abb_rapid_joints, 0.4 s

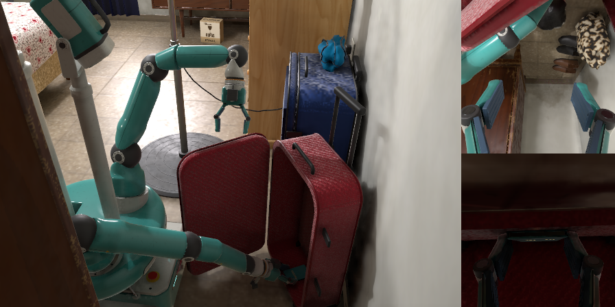R joints -12 115 32 2 -15 -26, 686 118 62, 72 37 -59, -45 89 0, 59. L joints -9 15 72 12 91 -81, 457 139 708, 0 -53 -85, 100 -1 0, 76. Torso joints 20. Camera 615 -963 1420, -12 80 -58, 99 14 -1
T_ROB_R: MoveAbsJ [-12.1,115.4,32.5,2.1,-15.2,-25.9], vmax, fine, tool0;
T_ROB_R: g_MoveTo 58.8;
T_ROB_L: MoveAbsJ [-9.2,14.7,72.1,11.9,91.4,-81.1], vmax, fine, tool0;
T_ROB_L: g_MoveTo 76.0;
Set_torso [20.4];

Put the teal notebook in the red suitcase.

T_ROB_R: MoveAbsJ [-12.2,115.5,32.4,2.2,-15.2,-25.9], vmax, fine, tool0;
T_ROB_R: g_MoveTo 77.6;
T_ROB_L: g_MoveTo 76.5;
